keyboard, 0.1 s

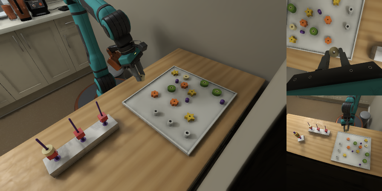R -37 400 536, 32 94 -13, -38 1 -92, 29. Camera 540, -4 70 72, 100 6 0

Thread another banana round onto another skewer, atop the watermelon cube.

> a17 r7 s17 e2 x1
